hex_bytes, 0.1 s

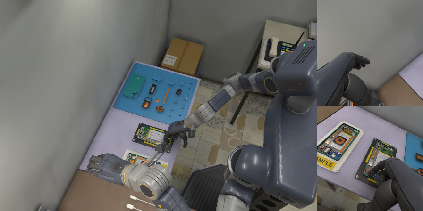R 122 1179 563, 4 95 -31, -94 14 31, 48, tips 15 3 124, 15 89 125, 6 43 74, -10 40 66, -22 39 59. L -118 871 319, -23 97 12, 85 26 -46, 96, tips 15 12 123, 21 -106 124, 4 -106 125, -12 -107 122, -28 -104 102. Base. Camera 2029, 3 84 55, 100 -4 0

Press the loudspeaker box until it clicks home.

80080080D8008008007EB800800800800800800800800800800800800800800800800800800800800800000800800800800800800800800800800800800800800800800800800
